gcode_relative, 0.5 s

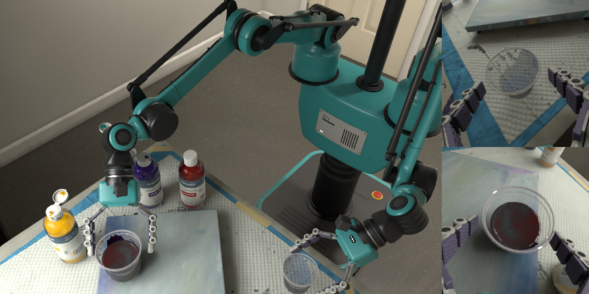R 910 -84 843, 52 55 -65, 73 -68 0, 116. L 650 226 802, 70 -42 -58, -51 -86 0, 105. Camera 1100 394 1644, -51 -48 -71, -69 73 0

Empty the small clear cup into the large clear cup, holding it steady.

T1 G91 G1 X-36.8 Y-37.9 Z74.8
T2 G91 G1 X-49.8 Y29.3 Z69.5
